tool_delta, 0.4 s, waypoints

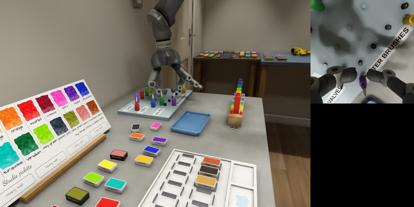R 48 249 815, 10 99 2, 98 -10 18, 16, tips 0 -21 158, 30 120 161, 0 18 159, -30 120 161. Base. Camera 302, -1 34 94, 100 4 0

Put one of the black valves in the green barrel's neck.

R501501501500500500501t500500500i500505496m500501500r500505496 B500500500
